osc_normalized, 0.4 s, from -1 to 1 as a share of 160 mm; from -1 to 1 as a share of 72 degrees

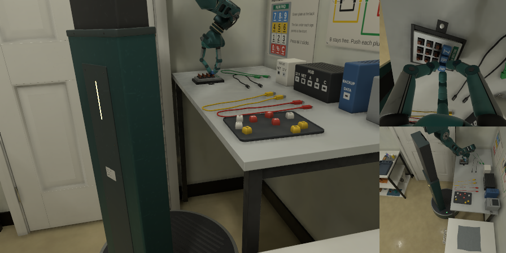R 454 133 56, 0 0 -100, 64 -77 0, 17, tips 0 -17 152, 15 8 154, -14 8 153. Base. Camera -521 -652 269, 67 65 -36, 68 -73 -4

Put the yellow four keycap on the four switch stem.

[-0.004, 0.001, 0.034, 0.000, 0.000, 0.000, 0.64, 0.000, -0.032, 0.002, 0.025, 0.015, -0.003, -0.025, 0.012, 0.001, 0.000, 0.000, 0.000]
